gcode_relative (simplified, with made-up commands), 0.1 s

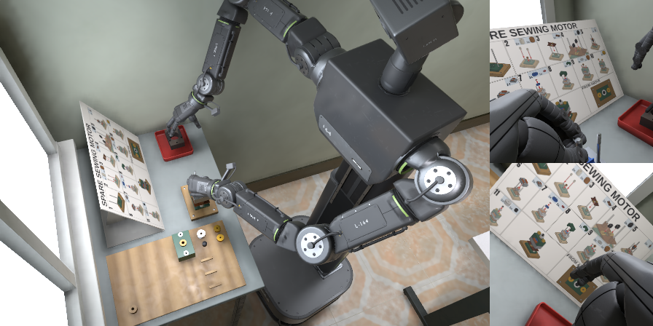R 348 -459 192, 0 0 -100, 98 -18 0, 81, tips 13 -11 103, 20 89 104, 5 89 106, -8 33 56, -18 33 50. L 393 -277 159, -25 -57 -78, -86 51 -10, 1, tips 13 -31 105, 19 -45 106, 6 -44 106, -9 -36 47, -18 -35 43. Base. Camera 661 303 1220, -34 -44 -83, -85 52 8

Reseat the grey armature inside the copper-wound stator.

T2 G91 G1 X0.0 Y0.0 Z0.0 A0.0 B0.0 C0.0 S2.6
T2 M100 (thumb) -0.2 2.2 0.4
T2 M100 (index) 0.1 -1.7 0.5
T2 M100 (middle) 0.1 -1.0 0.5
